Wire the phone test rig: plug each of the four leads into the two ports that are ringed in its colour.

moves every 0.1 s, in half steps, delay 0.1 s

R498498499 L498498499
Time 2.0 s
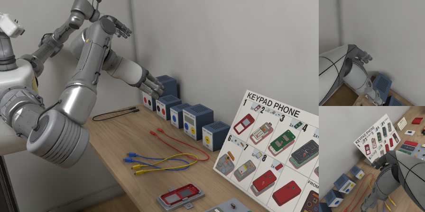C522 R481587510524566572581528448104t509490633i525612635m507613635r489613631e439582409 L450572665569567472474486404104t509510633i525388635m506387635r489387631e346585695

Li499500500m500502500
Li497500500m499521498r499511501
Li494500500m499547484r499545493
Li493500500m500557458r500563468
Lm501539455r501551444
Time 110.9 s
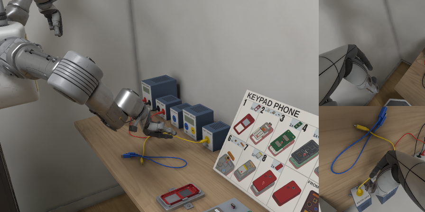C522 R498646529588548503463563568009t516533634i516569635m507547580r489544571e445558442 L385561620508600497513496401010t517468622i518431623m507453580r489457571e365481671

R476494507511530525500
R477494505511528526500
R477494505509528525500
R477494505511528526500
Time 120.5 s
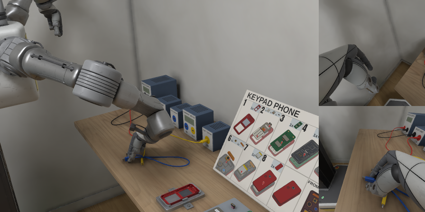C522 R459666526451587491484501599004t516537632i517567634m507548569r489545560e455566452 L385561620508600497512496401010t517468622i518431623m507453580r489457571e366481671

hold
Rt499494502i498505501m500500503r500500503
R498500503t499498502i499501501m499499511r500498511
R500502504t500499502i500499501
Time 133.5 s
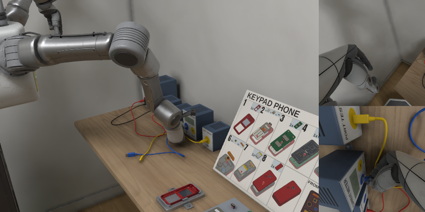C522 R510659568515519597500598481000t518547633i517564637m507549568r489547560e475550485 L385561620508600497512496401010t517468622i518431623m507453580r489457571e366481671

R512496511t506540475
R514496512t506540475
Rt506540475
Rt506540475
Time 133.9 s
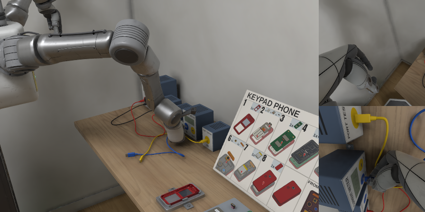C522 R511658568515521597500598479000t518547633i517564637m507549568r489547560e475549487 L385561620508600497512496401010t517468622i518431623m507453580r489457571e366481671

Rt506540475
Rt506540475
R512498511t506540475
R514496512t506540475
R516494513t506540475
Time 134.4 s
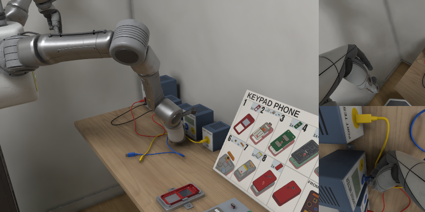C522 R511658568515521597500598479000t518547633i517564637m507549568r489547560e475549487 L385561620508600497512496401010t517468622i518431623m507453580r489457571e366481671

R517494514t506540475
R519494515t506540475
R521494516t506540475
Rt505539475
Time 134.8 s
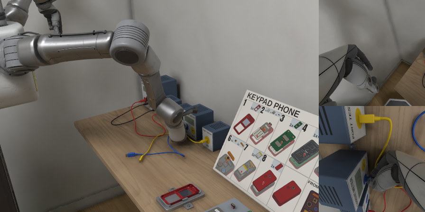C522 R512658569515521597500598479000t518548632i517564637m507549568r489547560e475549487 L385561620508600497512496401010t517468622i518431623m507453580r489457571e366481671

R515494515t505539475
Rt505539475
Rt505539475
Rt505539475
Rt505539475
R516494516t505539475
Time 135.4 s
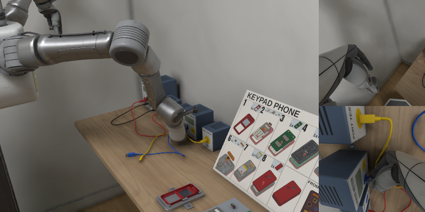C522 R512658569515521597500598479000t518548632i517564637m507549568r489547560e475549487 L385561620508600497512496401010t517468622i518431623m507453580r489457571e366481671

Rt505539475
Rt505539475
R510496510501500498500t505539475
R499500502500500500500t505539476
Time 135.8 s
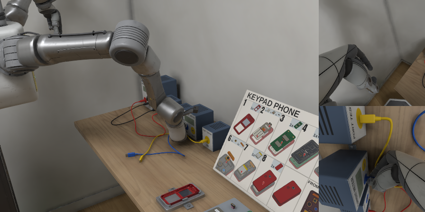C522 R512658569515521597499598479000t518548632i517565637m507549568r489547560e475549486 L385561620508600497512496401010t517468622i518431623m507453580r489457571e366481671

R494504499t504533480i510452472m500500501r500500501
R494506499t500514493i505472488m500499505r500498505
R496506500t498492501i501497497m499499509r500497508
Rt498486501i499506498m499499510r500500507
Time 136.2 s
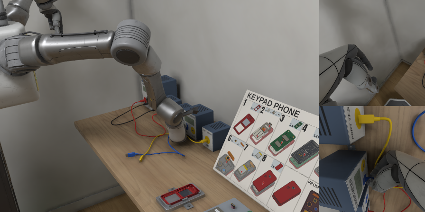C522 R512659568515521597499598479000t517543633i518562636m507548573r489544565e475549486 L386561620508600497513496401010t517468622i518431623m507453580r489457571e365481671

R497500498t498486501i498509498m500499507r500499506
R496498495i498509500r500499504
R493494484t499497501i499503501m500500501
R491488470t500501500i500502501
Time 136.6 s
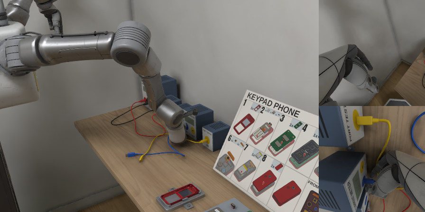C522 R511659567515521597499598479013t515530634i516571635m507547580r489543571e474549485 L385561620508600497513496401010t517468622i518431623m507453580r489457571e365481671

R491480467498496499500t500503500i500498500
R491474475497492498500t501505499i501497499
R491472484495482497500t501512497i501489497m500500498r500500498
R492474489493472496500t500501500i500499500m500500501r499500500
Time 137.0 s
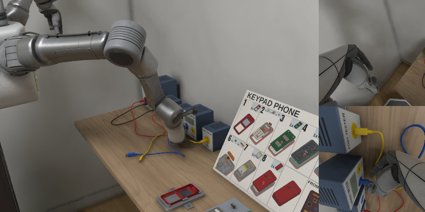C522 R510655561509523597502597477004t516536633i517566634m507547579r489543571e471548476 L385561620508600497512496401010t517468622i518431623m507453580r489457571e365481671

R497480489493474496500t500507498i501493498m500500499r500500499
Rt499494502i499504502m500500501r500500501
hold
hold
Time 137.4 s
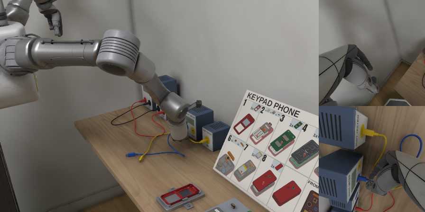C522 R509653559498526596506596474005t516535634i517567635m507547580r489543571e468551469 L385561620508600497513496401010t517468622i518431623m507453580r489457571e365481671

hold
hold
R493490496496484495500
R493482492492468493500
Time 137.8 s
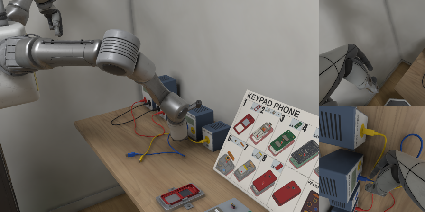C522 R509652559495527596508596473008t516533635i516568636m507547580r489543571e467552469 L385561620508600497513496401010t517468622i518431623m507453580r489457571e365481671

R493478492490462492500
R490478492491462491500
R490480492491462491500
R490482492491462491500
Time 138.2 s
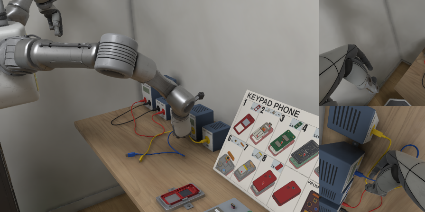C522 R507649557471534589522593471008t516533635i516568636m507547580r489543571e466553467 L385561620508600497513496401010t517468622i518431623m507453580r489457571e365481671

R491482495492462489500
R489482496495462488500
R489482496495462488500
R490484494495462488500
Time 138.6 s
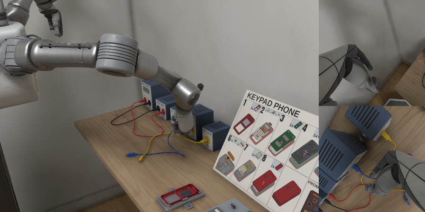C522 R504646555451541577536590475008t516533635i516568636m507547580r489543571e467553468 L385561620508600497513496401010t517468622i518431623m507453580r489457571e365481671

R489484496495462488500
R486486497497462489500
R486486497498462487500e507494513
R486488497498464487500
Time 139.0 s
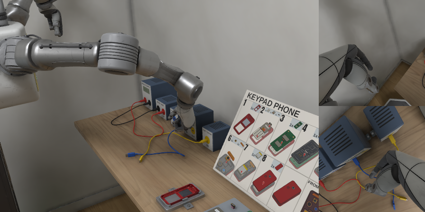C522 R502644553436548560550585485008t516533635i516568636m507547580r489543571e468552469 L385561620508600497513496401010t517468622i518431623m507453580r489457571e365481671

R486488497500464488500
R486488497500462488500
R486488497501462487500
R485488498502462488500
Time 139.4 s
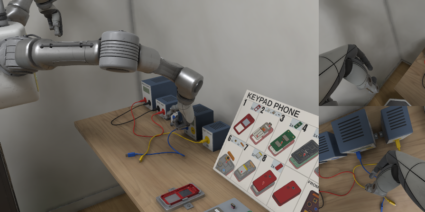C522 R499642551427554541559580499008t516533635i516568636m507547580r489543571e468551470 L385561620508600497513496401010t517468622i518431623m507453580r489457571e365481671

R484490496504462489500
R484490496504462489500
R484492496504464489500
R483492497505464487500
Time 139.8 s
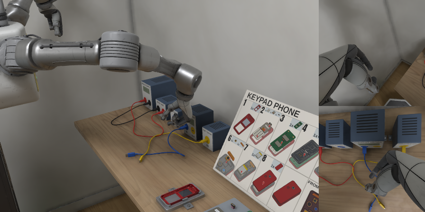C522 R496640550423560522564575519008t516533635i516568636m507547580r489543571e468551470 L385561620508600497513496401010t517468622i518431623m507453580r489457571e365481671

R481492497506462490500e503496506
R481492497508462490500
R483492497508462490500
R483494497508464490500
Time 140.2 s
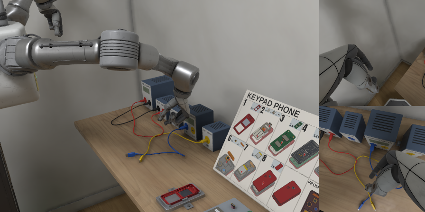C522 R493639548424565504561569540008t516533635i516568636m507547580r489543571e468550470 L385561620508600497513496401010t517468622i518431623m507453580r489457571e365481671

R483496497509464491500
R481496497509462491500
R481494497509462491500
R481496497511462492500
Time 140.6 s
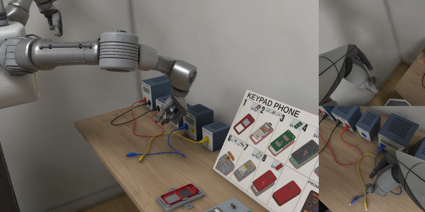C522 R490639546430570489552562559008t516533635i516568636m507547580r489543571e468551470 L385561620508600497513496401010t517468622i518431623m507453580r489457571e365481671

R481498497512464495500
R481498497512464495500
R481498497512462495500
R481498497511462497500e503502506
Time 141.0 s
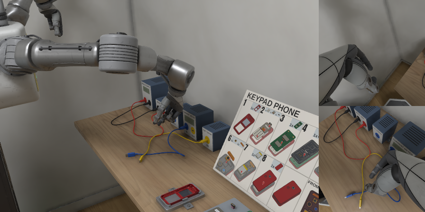C522 R487639545437574477535554577008t516533635i516568636m507547580r489543571e467552469 L385561620508600497513496401010t517468622i518431623m507453580r489457571e365481671

R481500497511462497500
R481500497513464498500
R482500495512464500500
R481500494512462500500
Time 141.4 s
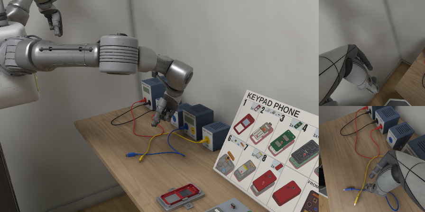C522 R484640544446578467514546588008t516533635i516568636m507547580r489543571e468553469 L385561620508600497513496401010t517468622i518431623m507453580r489457571e365481671

R481502494513462501500
R482504495512464502500
R482504495512464502500
R482504495511462504500
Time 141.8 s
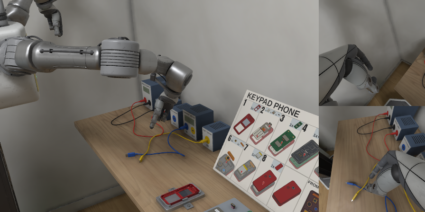C522 R481641542455581461489538592008t516533635i516568636m507547580r489543571e468556470 L385561620508600497513496401010t517468622i518431623m507453580r489457571e365481671

R482506495511462504500e509512516
R484506496511462504500
R484506496510464506500
R482506495510464508500
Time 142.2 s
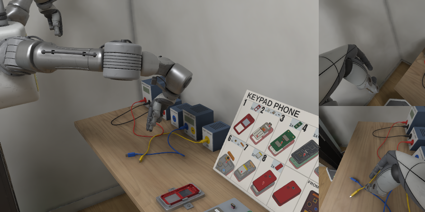C522 R479643540464583457462529588008t516533635i516568636m507547580r489543571e470559472 L385561620508600497513496401010t517468622i518431623m507453580r489457571e365481671

R484508496510462508500
R484508496510462508500
R484510496510464508500
R484510496508464507500
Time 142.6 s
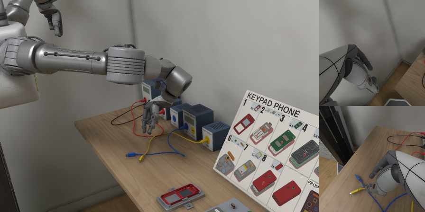C522 R476645539471584454439520576008t516533635i516568636m507547580r489543571e471563476 L385561620508600497513496401010t517468622i518431623m507453580r489457571e365481671

R486512497507462508500e513514530
R486512497506462510500
R489512496506462510500
R489514496505462512500
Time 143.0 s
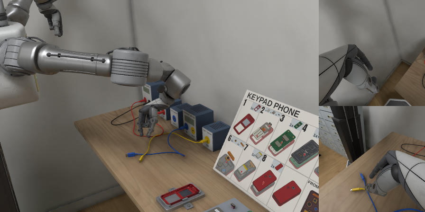C522 R474648538478585452419512557008t516533635i516568636m507547580r489543571e473566481 L385561620508600497512496401010t517468622i518431623m507453580r489457571e365481671

R488516498505462512500
R488516498503464511500
R490514497501468510500
R494512499502474508500
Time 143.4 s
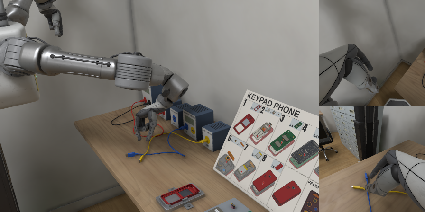C522 R473652537484585449406503535008t516533635i516568636m507547580r489543571e475571487 L385561620508600497513496401010t517468622i518431623m507453580r489457571e365481671

R494514499502482505500
R494514499501490503500
R496508500
R499500502500498500500
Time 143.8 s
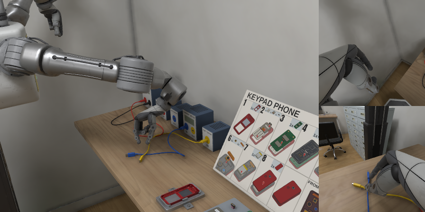C522 R472654537486585449403500526008t516533635i516568636m507547580r489543571e475574489 L385561620508600497513496401010t517468622i518431623m507453580r489457571e365481671

R499498502
R497498501
R497500498
R494508485
R489518471
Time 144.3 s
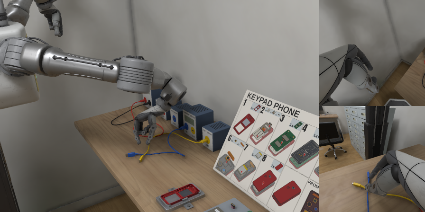C522 R472655537486585449403500526008t516533635i516568636m507547580r489543571e475574489 L385561620508600497513496401010t517468622i518431623m507453580r489457571e365481671

R487528458499502497500
R488534457
R489534466500502500500e493510487
R493532480
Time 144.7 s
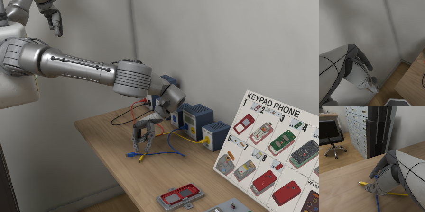C522 R470661528486585449404501527008t516533635i516568636m507547580r489543571e473576483 L385561620508600497513496401010t517468622i518431623m507453580r489457571e365481671

R495522493
R496514500
hold
R497504501
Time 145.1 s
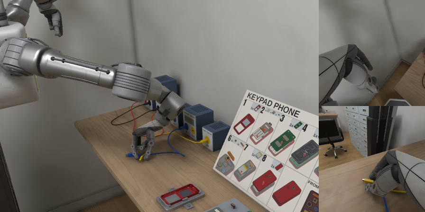C522 R470665527486585448404500527008t516534634i516568636m507547580r489543571e472577483 L385561620508600497513496401010t517468622i518431623m507453580r489457571e365481671

Rt501504500i501495500
Rt501506500i501494500
R496504500i501494500
Rt501506500i500494500
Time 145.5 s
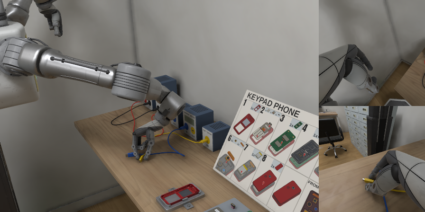C522 R470665527486585448404501527003t516535635i517563636m507547580r489543571e473577483 L385561620508600497512496401010t517468622i518431623m507453580r489457571e365481671

Rt501507500i500494500
Rt502508499i501494499
R494502499t502510499
R494496499t501512496i501492497
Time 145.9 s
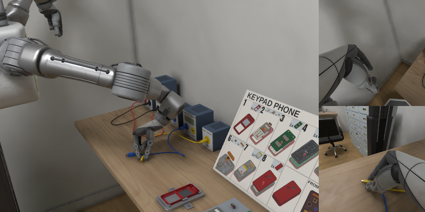C522 R470665527487585448404501527000t516536636i518558636m507547580r489543571e473577483 L385561620508600497513496401010t517468622i518431623m507453580r489457571e365481671

R496484500t502521492i503481493m500500497r500501497
R496468500t503527488i505472487r500500497
R497458501t502518494i504479492m500500496r500500497
R497456501t501514495i503484494m500500497r500500497
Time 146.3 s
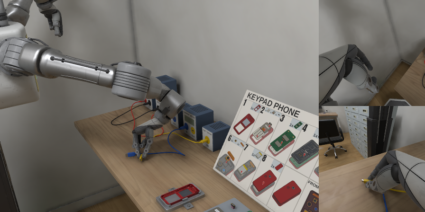C522 R470661526486585449404500527000t517540635i518558636m507547577r489544568e472574482 L386561620508600497513496401010t517468622i518431623m507453580r489457571e365481671

R497466501t501515495m500500497r500500497
R497484501t501515495m500500497r500500497
Rt501516495m500500497r500501497
Rt501516495m500500497r500501497
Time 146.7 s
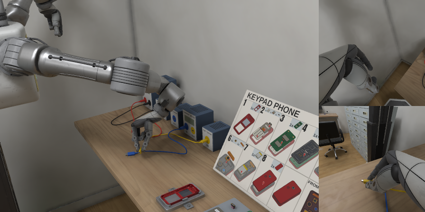C522 R470656526486585449404500527000t517539635i518557636m507547573r489544565e472572481 L385561620508600497513496401010t517468622i518431623m507453580r489457571e365481671

Rt502516495m500500497r500501497
R497494501503500495500t502516495m500500497
R497488501507502488500t502516495m500501497r500501498
R497482501512500482500t502516495r500502499
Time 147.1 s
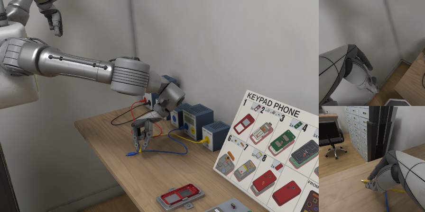C522 R470656527488586450404502527000t517539635i518557636m507547569r489545561e472570479 L386561620508600497513496401010t517468622i518431623m507453580r489457571e365481671

R499478502519500474500t502516495m500501499
R503476504522498469500
R504478505522496469500
R505482507522492469500e481466464
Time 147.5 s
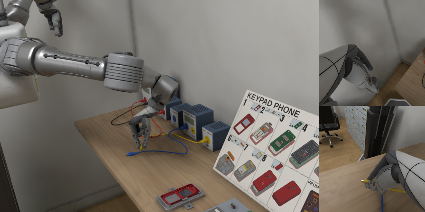C522 R471652528505592462405517527000t517539635i518557636m507548568r489547560e468564469 L385561620508600497513496401010t517468622i518431623m507453580r489457571e365481671

R506486506520490468500e480470466
R508486507519490469500t502517494i502483493e480478466
R508488507519488469500t502516495i502485494e479488468
R510490508519484469500t502516495
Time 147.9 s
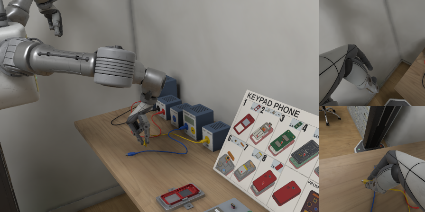C522 R474649530528593476409534525000t517539635i518557636m507548568r489547560e463558462 L385561620508600497513496401010t517468622i518431623m507453580r489457571e365481671

R508494507518482471500t502517494i503483493
R510494508518482471500t502516495i502484494
R510494508516480470500t502517494i503483493
R509496509516478470500t503520493i504480492
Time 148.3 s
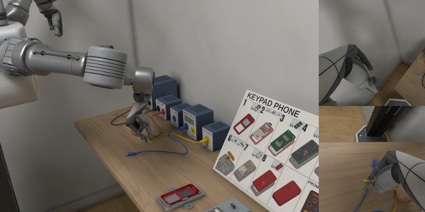C522 R478648532549587493415549519000t517539635i518558636m507548568r489547560e458557455 L385561620508600497513496401010t517468622i518431623m507453580r489457571e365481671

R510498508515478472500t503523492i504477490
R512500507515476474500t503520493i504480492
R512502507515476474500t502523492i504478490
R513502509515474474500t503525490i505475488
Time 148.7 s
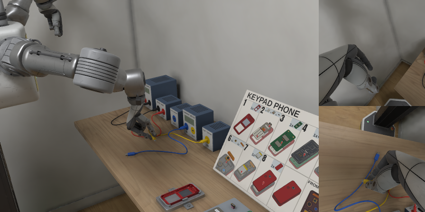C522 R481647534565575512424564512000t517539635i518557636m507548568r489547560e454558450 L385561620508600497513496401010t517468622i518431623m507453580r489457571e365481671

R513502509515474474500t503528489i505472487
R514502508512472475500t504531487i506470485
R514504508512472475500t504531487
R514506508511472476500t504530487
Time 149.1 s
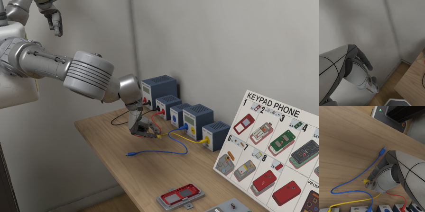C522 R485648537573561531435576504000t517539635i518557636m507548568r489547560e450560446 L385561620508600497513496401010t517468622i518431623m507453580r489457571e365481671

R517506507511470476500t503528489i505473487
R518506508511470476500t504530487i506470485
R518508508512468479500t504530487
R518508508511468481500t504530487
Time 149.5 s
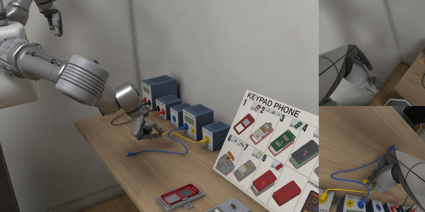C522 R489649539573546551448585498000t517539635i518557636m507548568r489547560e447562443 L385561620508600497513496401010t517468622i518431623m507453580r489457571e365481671

R521508507509468480500t504530487
R520510509509468480500t503527489i505473487
R522510510510468483500t503529488i505471486
R524510511510466483500t504530487i506470484
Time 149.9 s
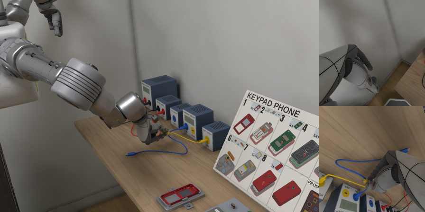C522 R493651542563532570461592493000t517539635i518557636m507548568r489547560e446564442 L385561620508600497512496401010t517468622i518431623m507453580r489457571e365481671

R525510512510466483500t503527489i505473487
R525510512509466484500t503525490i504476489
R527510513509466484500t502517494i503485494m500501499r500500499
R529512514508466486500t502516495
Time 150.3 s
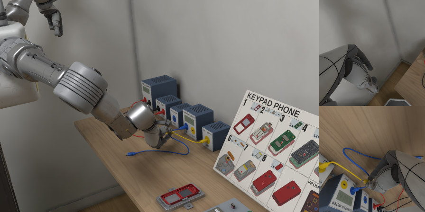C522 R498653545547521586473596491000t517539635i518557636m507548568r489547560e448565444 L385561620508600497513496401010t517468622i518431623m507453580r489457571e365481671

R529512514508466486500t502516495i502485494
R532512516507464488500t502516495
R534514517507464488500t502518494i501483493m500499501
R537514520506468490500t502516495i502485495r500500501
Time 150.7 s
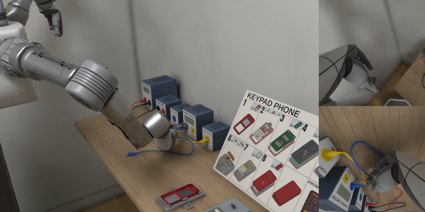C522 R504656549525512596485599492000t517539635i518558636m507549567r489547559e455566452 L385561620508600497513496401010t517468622i518431623m507453580r489457571e365481671

R537516520504478493500t502518494i503483494
R535514519502488497500t502516495i503484494
R529512518t502517495
R520506513t502518494i503483493
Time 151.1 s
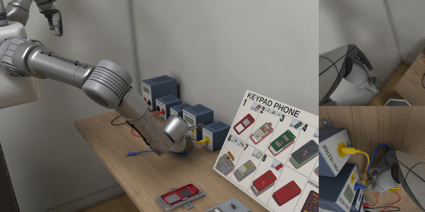C522 R512659553511508599490599493000t517539635i518558636m507548568r489547560e461570460 L386561620508600497512496401010t517468622i518431623m507453580r489457571e365481671

R507500508500500500500t502517494i502484494
Rt502520493i502481492
R497500501t503522492i503478491
Rt502516495i503484494
